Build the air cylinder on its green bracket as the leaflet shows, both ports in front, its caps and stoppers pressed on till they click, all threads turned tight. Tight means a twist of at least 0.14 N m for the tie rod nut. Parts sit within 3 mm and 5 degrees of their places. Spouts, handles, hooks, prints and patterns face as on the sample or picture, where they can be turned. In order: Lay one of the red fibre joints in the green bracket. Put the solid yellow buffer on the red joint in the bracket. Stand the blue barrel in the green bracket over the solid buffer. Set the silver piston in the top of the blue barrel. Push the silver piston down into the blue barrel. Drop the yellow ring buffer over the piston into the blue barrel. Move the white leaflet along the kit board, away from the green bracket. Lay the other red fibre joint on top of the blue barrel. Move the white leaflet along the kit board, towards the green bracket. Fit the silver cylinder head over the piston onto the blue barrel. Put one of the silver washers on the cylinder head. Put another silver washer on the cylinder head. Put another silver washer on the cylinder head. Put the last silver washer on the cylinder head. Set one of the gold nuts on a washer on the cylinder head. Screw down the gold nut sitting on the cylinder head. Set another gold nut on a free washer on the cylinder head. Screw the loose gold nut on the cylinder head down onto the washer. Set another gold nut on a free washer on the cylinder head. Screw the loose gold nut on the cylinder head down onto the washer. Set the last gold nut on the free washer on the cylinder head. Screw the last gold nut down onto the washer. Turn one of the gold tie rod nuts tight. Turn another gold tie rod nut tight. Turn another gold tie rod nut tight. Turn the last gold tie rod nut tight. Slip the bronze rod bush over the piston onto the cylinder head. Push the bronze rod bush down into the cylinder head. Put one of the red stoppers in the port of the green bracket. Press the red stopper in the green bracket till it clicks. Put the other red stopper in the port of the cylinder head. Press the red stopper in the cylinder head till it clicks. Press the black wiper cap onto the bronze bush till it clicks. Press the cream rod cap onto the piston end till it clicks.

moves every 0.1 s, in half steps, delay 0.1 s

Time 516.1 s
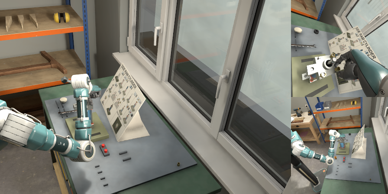C534 R441729571501600503531496595000t505540624i526556625m507545570r490541562l478541556e441742491

Rt510507499i496492497
Ri496492497
Rt510507498
Rt510509497i496491496
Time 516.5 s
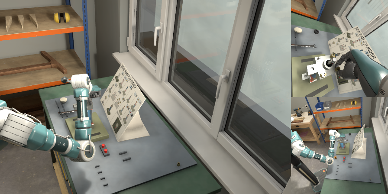C534 R441729571501600504531496595000t508540625i523557626m507545570r490541562l478541556e441742491

Rt510510496
Rt510511496i497490496
Ri497489496
Ri498488496
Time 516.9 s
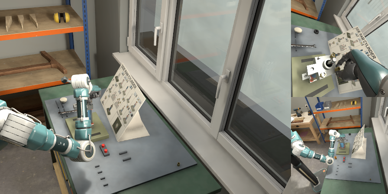C534 R441729571501600503531496595000t512537625i519559626m507545570r490541562l478541556e441742491

Rt508513495
Rt503499500i499501500
Rt502496500i499504500
Ri499504500
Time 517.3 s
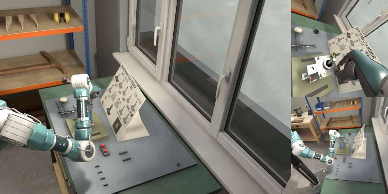C534 R441729571501600503531496595003t516535625i516560626m507545570r490541562l478541556e441742491

Rt497497499i503503499
Rt492500499i508500499
Rt488504500i510497500
Rt490506500i509495500
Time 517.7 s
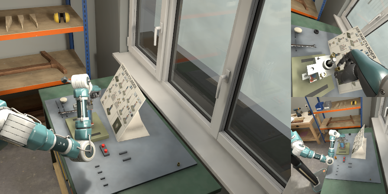C534 R441729571501600503531496595006t511533624i521563625m507545570r490541562l478541556e441742491

Rt496507500i503494500
Rt505510499i498491498
Rt510512498i495488497
Rt511507499i496491498
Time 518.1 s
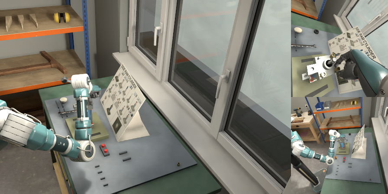C534 R441729571501600503531496595000t506541624i525556625m507545570r490541562l478541556e441742491

hold
Rt510507498i496492497
Ri496491496
Rt510509496i496490495
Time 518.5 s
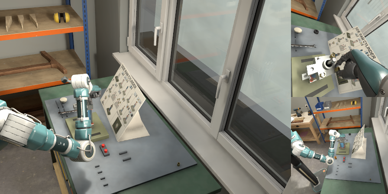C534 R441729571501600504531496595000t509539625i523557626m507545570r490541562l478541556e441741491

Rt510511496i497490495
Ri497489496
Rt509513496
Rt508513495
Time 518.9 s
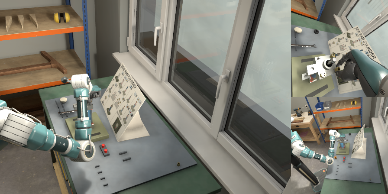C534 R441729571501600503531496595000t512537625i518559626m507545570r490541562l478541556e441742491

Rt503500500i498500500
Rt502497499i498503499
Rt502496499i499504499
Rt500497499i501503499
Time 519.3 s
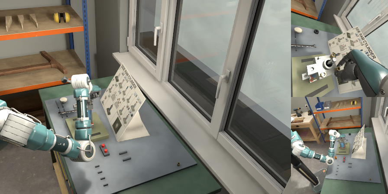C534 R441729571501600503531496595004t515535624i515561626m507545570r490541562l478541556e441742491

Rt494499500i505501500
Rt489502500i509498500
Rt488505500i510495500
Rt494506500i506494500
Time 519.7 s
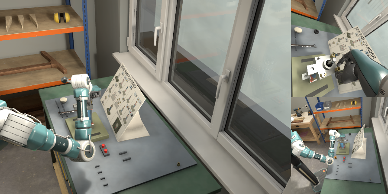C534 R441729571501600503531496595005t508534624i523562625m507545570r490541562l478541556e441742491

Rt502509500i500492499
Rt508511499i496489498
Rt510512498i495488497
Rt510507499i496492498
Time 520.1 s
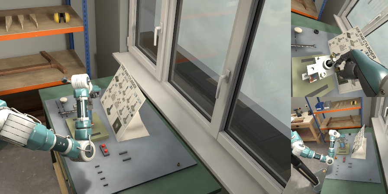C534 R441729571501600503531496595000t506541624i525555626m507545570r490541562l478541556e441742491

R497500499t510507498i496492496
Rt510508498
Rt510509497i497491496
Rt510510496i497490496
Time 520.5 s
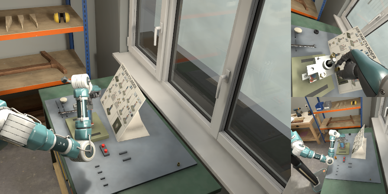C534 R441729571501600504531496595000t509539625i522557626m507545570r490541562l478541556e441742491

Rt510511496i497489496
Rt509512495i497488495
hold
hold
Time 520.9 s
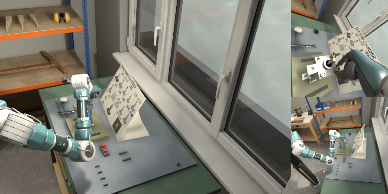C534 R441729571501600503531496595000t513537625i517559626m507545570r490541562l478541556e441742491

Rt503499500i499502500
Rt502496500i499505500
Rt501496500
Rt496498500i503503500
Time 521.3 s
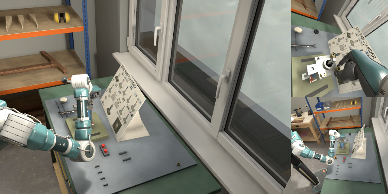C534 R441729571501600503531496595005t516534625i515562625m507545570r490541562l478541556e441742491

Rt491501500i508499500
Rt488504500i511496500
Rt491506500i508494500
Rt498508499i502493499
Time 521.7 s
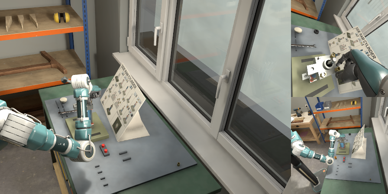C534 R441729571501600503531496595004t506535625i525561626m507545570r490541562l478541556e441742491

Rt506511499i497490498
Rt510512498i495488497
Rt511507499i496492498
Ri496492497
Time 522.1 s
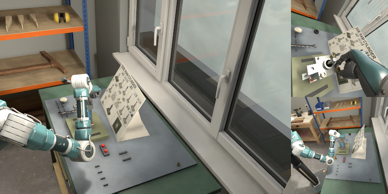C534 R441729571501600504531496595000t507541625i524556626m507545570r490541562l478541556e441742491

Rt510507498
Rt510509497i497491496
Rt510510496i497490495
Ri497490496
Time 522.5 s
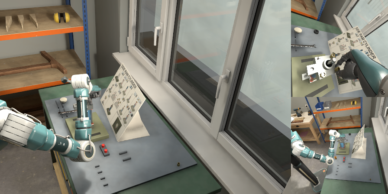C534 R441729571501600504531496595000t510538625i522558626m507545570r490541562l478541556e441742491

Rt509512496i497489496
hold
Rt508513495
Rt504499500i498500500
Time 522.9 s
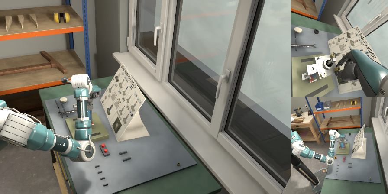C534 R441729571501600503531496595000t513537625i517559626m507545570r490541562l478541556e441742491

Rt503496499i498503499
Rt502496499i498505499
Rt498497499i501503499
Rt493499500i506501500
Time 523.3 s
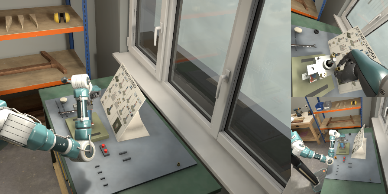C534 R441729571501600503531496595006t516533624i515563625m507545570r490541562l478541556e441742491

Rt489503500i510497500
Rt489506500i510495500
Rt495507500i505494500
Rt503509500i499491499
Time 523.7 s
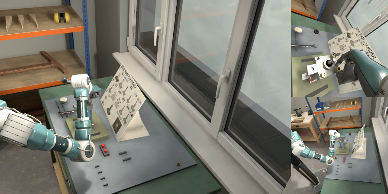C534 R441729571501600503531496595002t504536624i526560625m507545570r490541562l478541556e441742491

Rt509512498i495488497
Rt510511498i495488497
Rt510507499i496492497
Rt510507499
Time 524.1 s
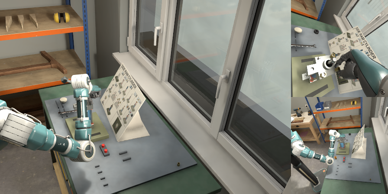C534 R441729571501600504531496595000t507541624i524556626m507545570r490541562l478541556e441742491

R497500499t510508498i496492496
Rt510509497i496491496
Rt510510496
Ri497489495
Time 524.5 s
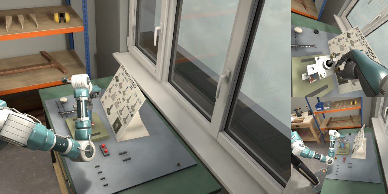C534 R441729571501600504531496595000t510538625i520558626m507545570r490541562l478541556e441742491

Rt509512495
Rt508513495
Ri500488496
Rt503498500i499502500
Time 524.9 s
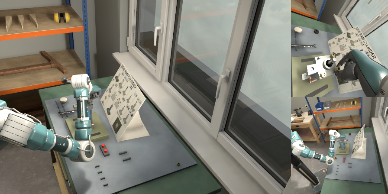C534 R441730571501600503531496595001t514537625i517559625m507545570r490541562l478541556e441742491

Rt503495500i499505500
Rt500496500
Rt495498500i504502500
Rt490502500i509499500
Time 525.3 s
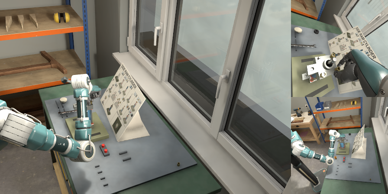C534 R441730571501600503531496595007t516532625i516563625m507545570r490541562l478541556e441742491

Rt489505500i511495500
Rt492506500i507494500
Rt499508499i501492499
Rt507511498i496490497
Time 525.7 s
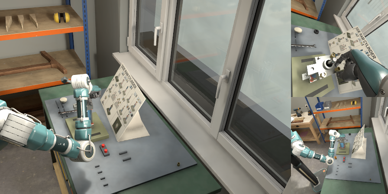C534 R441729571501600503531496595000t504537625i527558625m507545570r490541562l478541556e441742491

Rt510512498i495488497
Rt511507499i496492498
hold
Rt510507498i496492496
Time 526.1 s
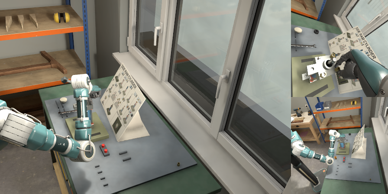C534 R441729571501600504531496595000t508540625i524556626m507545570r490541562l478541556e441742491

Rt510509497
Rt510510496i496490495
hold
Rt509512496i497489496
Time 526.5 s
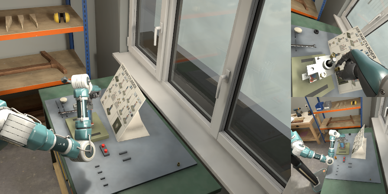C534 R441729571501600503531496595000t511538625i520558626m507545570r490541562l478541556e441742491

Rt508513495
hold
Rt504499500i499501500
Rt503496500i499504500
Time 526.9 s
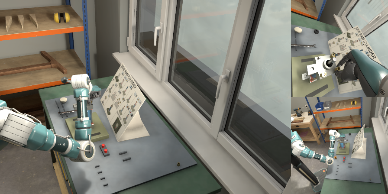C534 R441730571501600503531496595001t515536625i516559626m507545570r490541562l478541556e441742491

Rt501496500i499505500
Rt497497500i502503500
Rt491500500i507500500
Rt488504500i510496500
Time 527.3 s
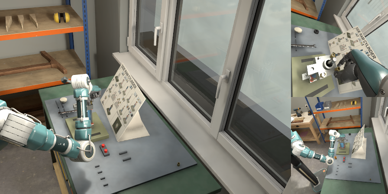C534 R441730571501600503531496595007t515532625i517564626m507545570r490541562l478541556e441742491

Rt490506500i509495500
Rt497507499i504493499
Rt505510499i498491498
Rt510512498i495488497
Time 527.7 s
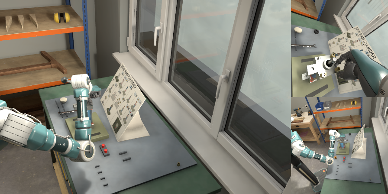C534 R441729571501600503531496595000t504539624i527557625m507545570r490541562l478541556e441742491

Rt511508499i495491498
Ri496492497
Rt510507498
Rt510509497i497491496
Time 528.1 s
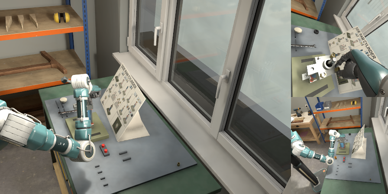C534 R441729571501600504531496595000t508539625i523557626m507545570r490541562l478541556e441742491

Ri497490496
Rt509511496i496490496
Rt509512495i497489495
Ri498488495
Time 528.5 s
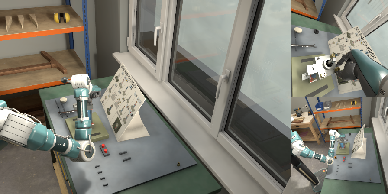C534 R441729571501600503531496595000t511537625i519559626m507545570r490541562l478541556e441742491

R497500499
Rt503500500i498500500
Rt503498500i499503500
Rt502496500i499505500
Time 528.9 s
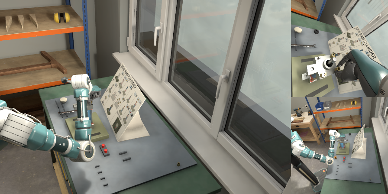C534 R441730571501600503531496595002t515535625i516560626m507545570r490541562l478541556e441742491

Rt499497500i501504500
Rt494499500i505502500
Rt490502500i510498500
Rt489505500i510495500
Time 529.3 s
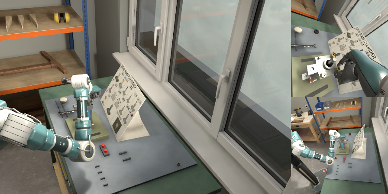C534 R441730571501600503531496595007t512532625i519564626m507545570r490541562l478541556e441742491

Rt494507499i506494499
Rt501509499i500492499
Rt508511498i496489497
Rt510511498i495488497
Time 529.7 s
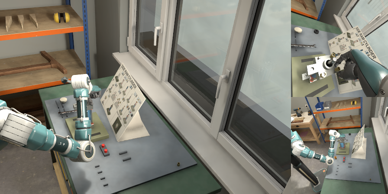C534 R441730571501600503531496595000t506540624i526556625m507545570r490541562l478541556e441742491

Rt510507499i496492498
Ri496492497
Rt510508498
Rt510509497i497491496
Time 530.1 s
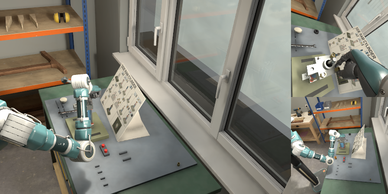C534 R441729571501600504531496595000t508539625i523557626m507545570r490541562l478541556e441742491

Rt510510496i497490496
Ri497489495
Rt510512495i497489495
hold
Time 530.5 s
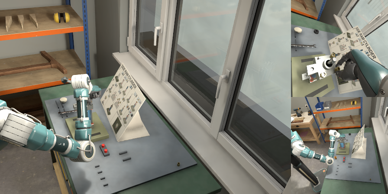C534 R441730571501600503531496595000t511537625i519558626m507545570r490541562l478541556e441742491

Ri499488496
Rt503499500i498502500
Rt502496500i499505500
Rt500496500
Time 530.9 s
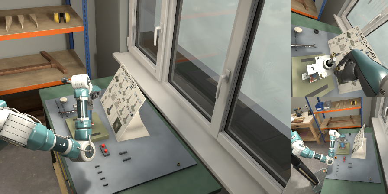C534 R441730571501600503531496595003t516535625i515561626m507545570r490541562l478541556e441742491

Rt496498500i504503500
Rt491501500i508499500
Rt488504500i510496500
Rt491506500i508494500
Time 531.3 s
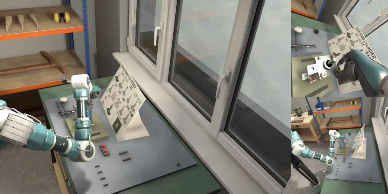C534 R441730571501600503531496595006t510533625i522563626m507545570r490541562l478541556e441742491

Rt498508499i502493499
Rt506510499i497490498
Rt510512498i495488497
Rt511507499i496492498
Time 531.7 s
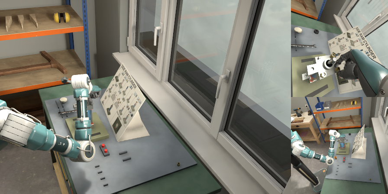C534 R441730571501600503531496595000t506541624i525556625m507545570r490541562l478541556e441742491

hold
Rt510507498i496492497
Rt510509497i497491496
Rt510510496i497491495
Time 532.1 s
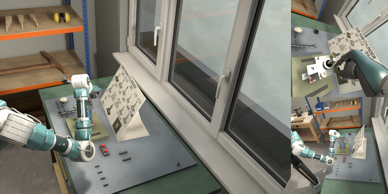C534 R441729571501600504531496595000t509539625i522557626m507545570r490541562l478541556e441742491

Ri497490495
Rt510512496i497489496
Ri497488496
Rt508513495
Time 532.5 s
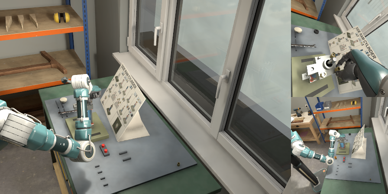C534 R441730571501600503531496595000t512537625i518559626m507545570r490541562l478541556e441742491

Rt504499500i498501500
Rt502497500i499503500
Rt501496500i499505500
Rt498497499i502503499
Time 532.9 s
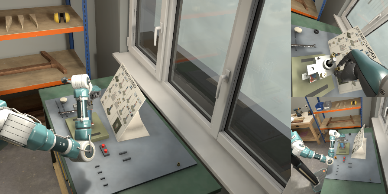C534 R441730571501600503531496595004t516534625i515561626m507545570r490541562l478541556e441742491

Rt493499500i506501500
Rt489503500i510497500
Rt489506500i510495500
Rt495507499i505494499
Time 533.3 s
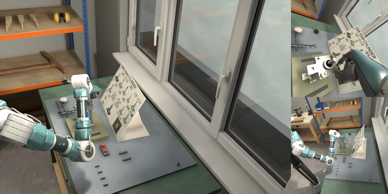C534 R441730571501600503531496595005t507534625i524562626m507545570r490541562l478541556e441742491

Rt503509499i499492499
Rt509512498i495488497
Rt510511498i495488497
Rt510507499i496492497
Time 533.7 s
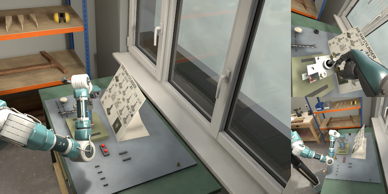C534 R441730571501600503531496595000t506541624i525555625m507545570r490541562l478541556e441742491

R497500499
Rt511508497i497492496
Ri497491496
Rt510510496i496490496
